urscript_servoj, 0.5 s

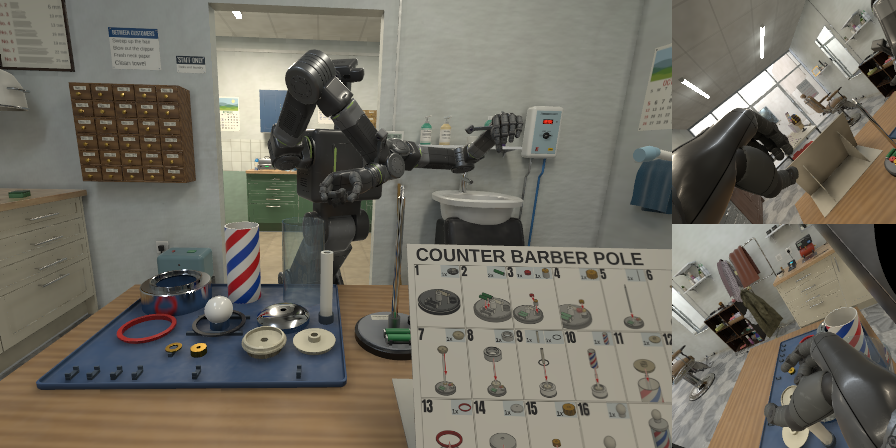R joints 127 7 -135 116 -85 114 62, 414 -234 296, 72 -58 -38, -62 -78 0, 29, tips 15 16 125, 15 76 126, 6 44 74, -10 40 66, -22 40 59. L joints 48 83 -23 113 133 -40 -40, 442 268 426, 48 -51 -71, -39 60 -70, 16, tips 15 -31 124, 21 -62 125, 4 -62 126, -12 -62 122, -28 -65 109. Torso joints 312. Base. Camera 1067 -584 397, -86 46 -22, 47 88 2
servoj([2.2154, 0.1281, -2.3504, 2.0291, -1.4838, 1.9899, 1.0828]) # right
rq_move(177) # right
set_thumb([0.015, 0.016, 0.125]) # right
set_index([0.015, 0.076, 0.126]) # right
set_middle([0.006, 0.044, 0.074]) # right
set_ring([-0.010, 0.040, 0.066]) # right
set_little([-0.022, 0.040, 0.059]) # right
servoj([0.8345, 1.4534, -0.3993, 1.9651, 2.3249, -0.6924, -0.7032]) # left
rq_move(213) # left
set_thumb([0.015, -0.031, 0.124]) # left
set_index([0.021, -0.062, 0.125]) # left
set_middle([0.004, -0.062, 0.126]) # left
set_ring([-0.012, -0.062, 0.122]) # left
set_little([-0.028, -0.065, 0.109]) # left
set_torso([0.312])
set_base([0.000, 0.000, 0.0000])

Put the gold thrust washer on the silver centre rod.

servoj([2.3892, 0.4724, -2.5493, 2.2037, -1.5062, 1.8510, 0.9148]) # right
rq_move(190) # right
set_thumb([0.015, 0.020, 0.124]) # right
set_index([0.015, 0.073, 0.125]) # right
set_middle([0.006, 0.043, 0.074]) # right
set_ring([-0.011, 0.040, 0.066]) # right
set_little([-0.021, 0.039, 0.060]) # right
servoj([0.8349, 1.4533, -0.3990, 1.9639, 2.3245, -0.6937, -0.7030]) # left
set_index([0.021, -0.063, 0.126]) # left
set_middle([0.004, -0.063, 0.126]) # left
set_base([0.000, 0.000, 0.0001])
